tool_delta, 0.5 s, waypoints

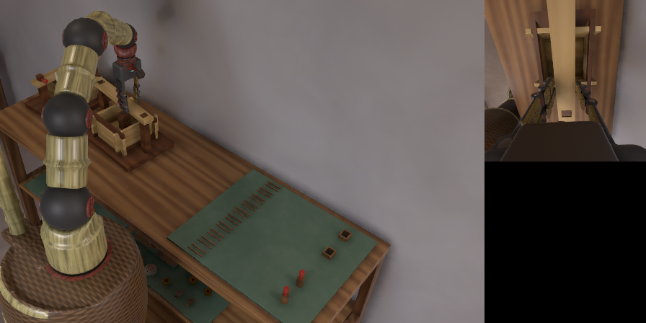R -356 1150 1620, -2 100 2, 69 0 73, 43. Base. Camera 2161, 3 66 75, 100 -5 0

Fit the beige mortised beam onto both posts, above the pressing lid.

R502500501500500500490 B500500500
